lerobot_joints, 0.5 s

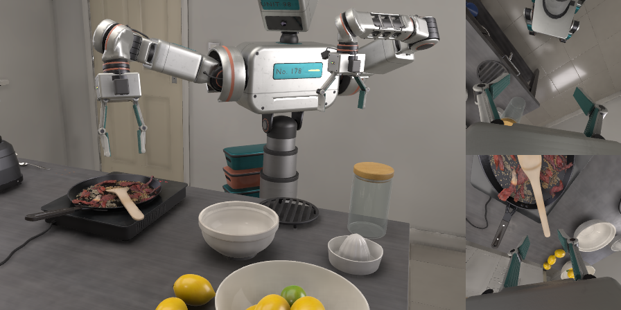R joints -7 108 9 78 -98 93 143, 503 -712 1083, 27 0 -96, -2 100 -1, 70. L joints 118 10 -89 98 -100 112 -128, 420 -11 1118, 0 0 -100, 0 100 0, 144. Torso joints 281. Camera 1548 -882 1387, -87 38 -29, 40 92 2
{"right_j1.pos": -6.8, "right_j2.pos": 107.9, "right_j3.pos": 8.8, "right_j4.pos": 78.3, "right_j5.pos": -97.9, "right_j6.pos": 92.8, "right_j7.pos": 142.6, "right_grip.pos": 49, "left_j1.pos": 117.7, "left_j2.pos": 10.5, "left_j3.pos": -88.9, "left_j4.pos": 98.1, "left_j5.pos": -100.3, "left_j6.pos": 112.1, "left_j7.pos": -128.3, "left_grip.pos": 100, "t1.pos": 280.6}

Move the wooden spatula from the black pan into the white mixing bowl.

{"right_j1.pos": 4.6, "right_j2.pos": 108.9, "right_j3.pos": 0.3, "right_j4.pos": 80.3, "right_j5.pos": -95.4, "right_j6.pos": 91.4, "right_j7.pos": 142.5, "right_grip.pos": 49, "left_j1.pos": 123.2, "left_j2.pos": 10.6, "left_j3.pos": -89.5, "left_j4.pos": 100.2, "left_j5.pos": -97.7, "left_j6.pos": 110.4, "left_j7.pos": -125.8, "left_grip.pos": 100, "t1.pos": 231.3}
